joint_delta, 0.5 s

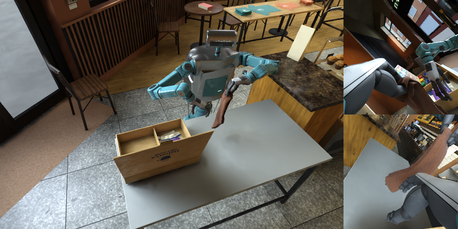R joints 65 68 -27 114 101 -82 -17, 472 -284 207, 2 4 -100, 53 85 5, 72, tips 15 4 125, 21 90 125, 4 91 126. L joints 119 10 -78 70 127 -41 -27, 547 -156 397, 8 -57 -82, -12 81 -57, 2, tips 13 -34 125, 17 -51 125, 5 -51 126. Torso joints 200. Base. Camera 1339 -750 1162, -68 21 -70, 31 95 -2

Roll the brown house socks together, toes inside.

R500500500500500500500499t500500500i500500500m500500500 L500500500500500500500498t504476491i502515493m500507496 B500500500
